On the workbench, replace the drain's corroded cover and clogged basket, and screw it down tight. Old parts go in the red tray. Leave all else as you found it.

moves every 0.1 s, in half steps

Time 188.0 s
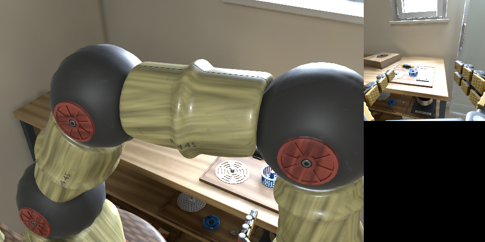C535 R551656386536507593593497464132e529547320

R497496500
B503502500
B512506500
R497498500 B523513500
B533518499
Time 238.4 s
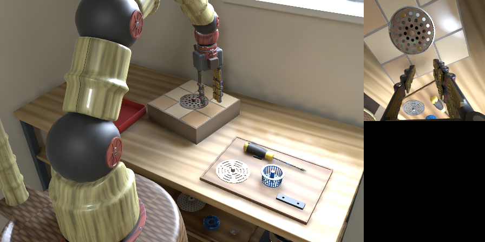C535 R518679546504600495593498536043e486549466

R459506549514580508500
R468520533510558507500
R483520520506534505500
R494510505503514502500
hold
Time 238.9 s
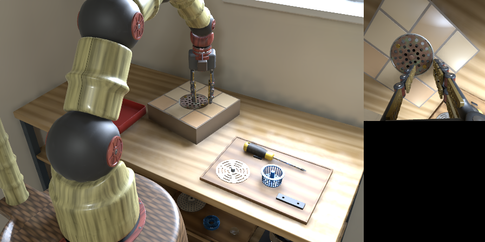C535 R512683553500600500600500499043e485554469

hold
hold
hold
R500504497500508500474
R498510496499516502500
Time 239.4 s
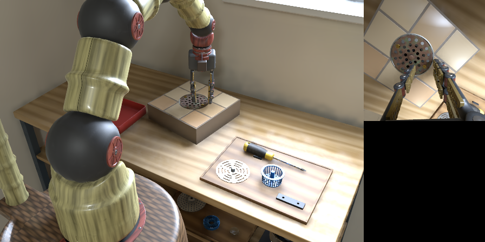C535 R512684553500600500600500496043e485554469

R498514496499514502500
R501514496500508500500
R501512496
R501510496
hold
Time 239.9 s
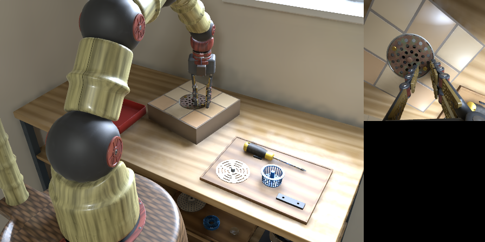C535 R512687553499600500600500491027e485557471

hold
hold
hold
R500498497500496500491
R500498497500492500500
R500498497500490500500
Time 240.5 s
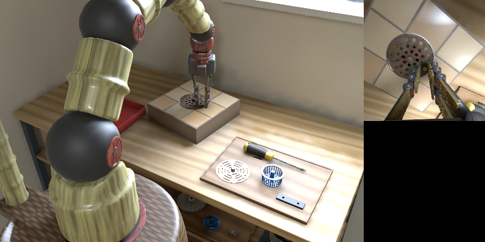C535 R512688553500600499600500493017e485557471

R500498497502482501500
R500498497502444501500
R500498497500402500500
R500498497500378500497
R500498497502374501500
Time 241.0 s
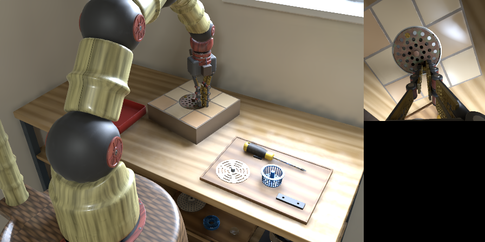C535 R512688552500600499591500541008e485557471

R501498498502374501500
R501498498502374501500
R501498498501374498500
R501498498503374500500
R501498498502372501500
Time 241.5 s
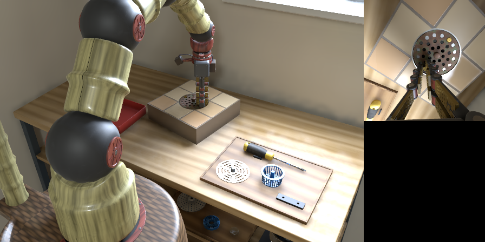C535 R512688552500600500493500600006e485557471

R502498501500372500500
R502498501500374500500
R502498501503374500500
R502498501502374501500
R499498502503374500500
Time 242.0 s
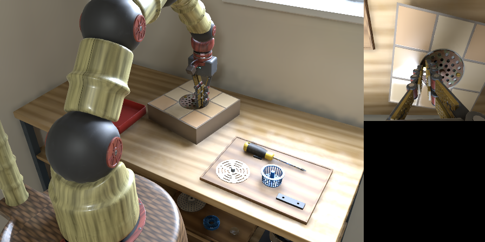C535 R513688552500600499407500538006e486557471

R499498502501374498500
R499498502503372500500
R499498502502372501500
R499498502502374501500
R497498500501374498500
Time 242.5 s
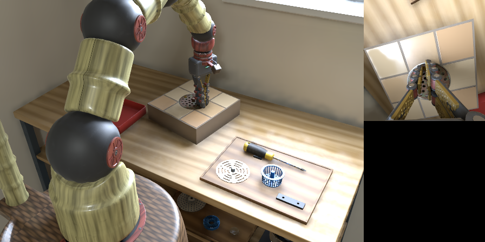C535 R513688552499600499418499442006e486557471

R497498500503374500500
R497498500502374501500
R497498500502374501500
R497498498503372500500
R497498498503372500500
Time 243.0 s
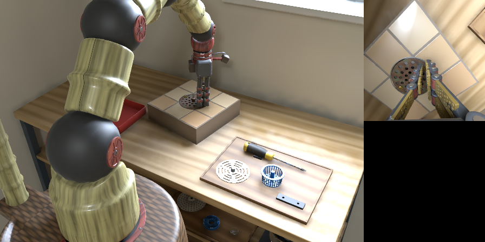C535 R512687553500600500527500404006e485557471

R497498498500374500500
R497498498500382500500
R498498499502422501500
R500498497502468501500
hold
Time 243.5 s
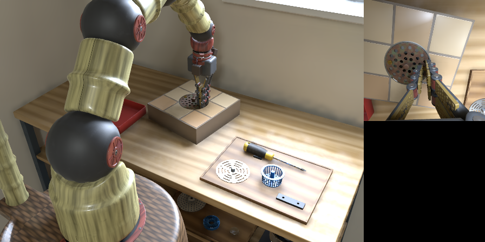C535 R512687553500600499587500451006e485557471

hold
R498498499502504501510
R498496499502508501500
R500494497500510500500
R500494497500520500500
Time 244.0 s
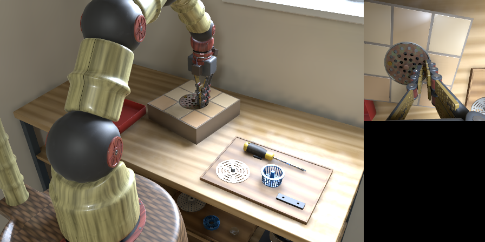C535 R512687553500600499585500447007e485556471

R500492497500558500500
R502490497500598500500
R504490495500622500500
R504490498500626500500
R501492498500626500500
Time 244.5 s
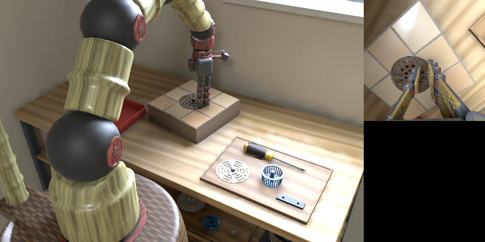C535 R512686553499600499521500402016e485555471

R501494498500626500500
R500496497500628500500
R501496496500628500500
R501496496500626500500
R502496497500626500500
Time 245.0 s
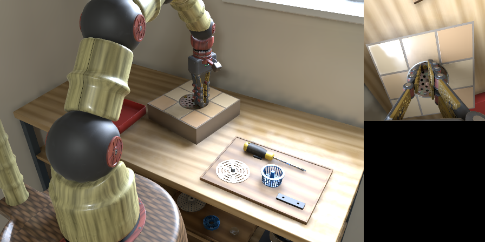C535 R512686553500600500415500447016e485555471

R502496497500626500500
R501496496499628502500
R499496494499628502500
R499496494500626500500
R501496496500626500500
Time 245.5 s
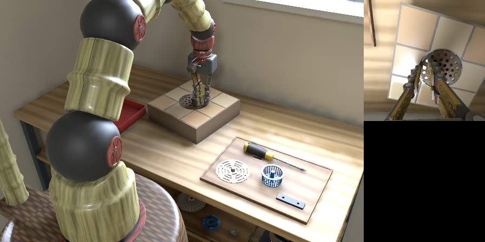C535 R512686552500600499415500553016e485555471

R501496496500626500500
R500496497500628500500
R498498496500626500500
R498496496500626500500
R498496496500626500500
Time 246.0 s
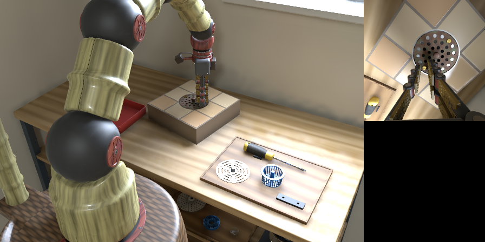C535 R512686552500600499511501599016e485555471

R500498497502628501500
R500502497502628501500
R500502497500626500500
R500502497499626502500
R498502499500626500500
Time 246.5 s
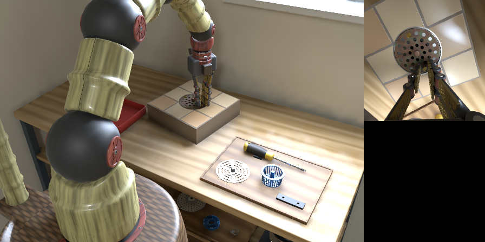C535 R512687553499600500594501533016e485555471

R500502497500620500500
R500498497500578500500
hold
hold
R500498497500500500500
hold
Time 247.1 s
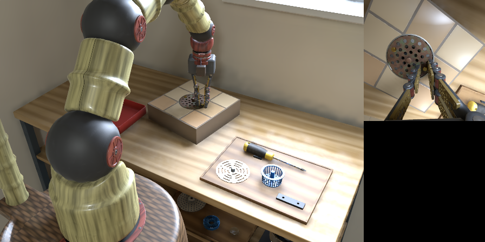C535 R512688553500600499599500488016e485556472

hold
R501498496502496501492
R501498496502492501500
R501498496500490500500
R501500496500482500500
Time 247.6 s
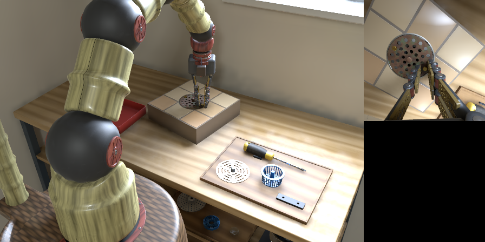C535 R512688552500600500600500492016e485556471

R500500497500444500500
R500498497500402500500
R500498497502378501500
R500498497502372501497
R500498497503372500500
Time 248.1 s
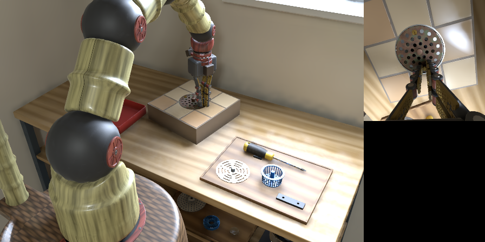C535 R512688552499600499582501557008e486556472

R500498497501372498500
R501498498500372500500
R501498498500374500500
R501498498502374501500
R501498498502374501500
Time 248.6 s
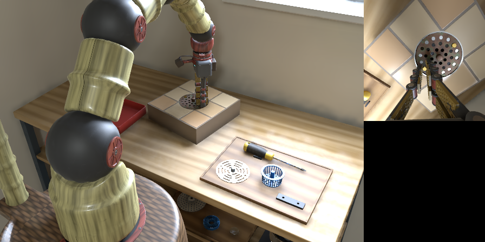C535 R512688552500600499473500596008e486556471

R501498498502372501500
R501498498501372498500
R501498498501374498500
R500498500500374500500
R500498500500374500500
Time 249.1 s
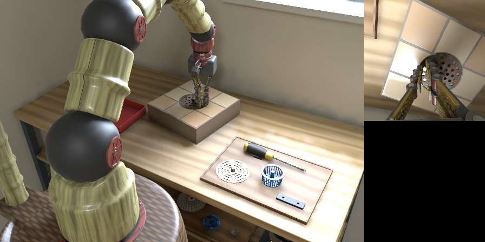C535 R513688552500600499402500518008e486556472

R500498500502372501500
R500498500502372501500
R500498500503374500500
R498498499501374498500
R498498499501372498500
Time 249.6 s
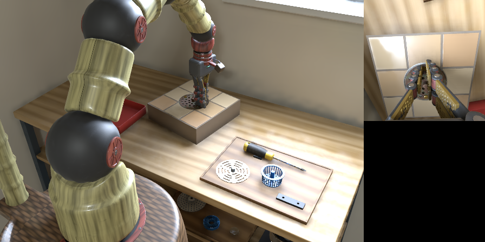C535 R512688553500600500441499419007e486556472

R498498499500372500500
R498498499502374501500
R498498499502374501500
R498498499503374500500
R498498499503372500500
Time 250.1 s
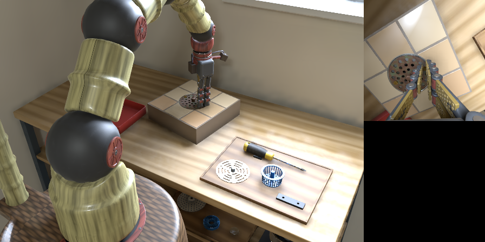C535 R512688553500600499537499407007e486556472

R500498497502380501500
R500498497500422500500
hold
hold
R498498499502500501500
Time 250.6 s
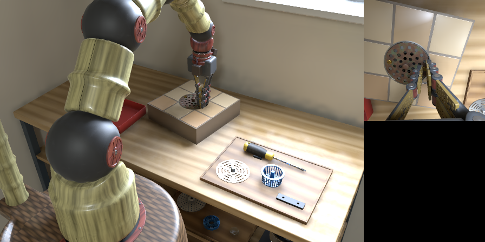C535 R512688552500600499587500451007e485556472

hold
hold
R500496497500506500509
R500494497500510500500
R500494497502512501500
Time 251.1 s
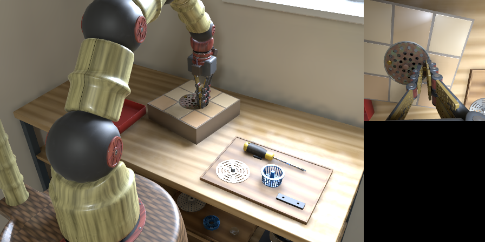C535 R512688552500600499587500450007e485556472

R500492497502518501500
R501490498500552500500
R503490500500592500500
R503490500500614500500
R502490497500618500500
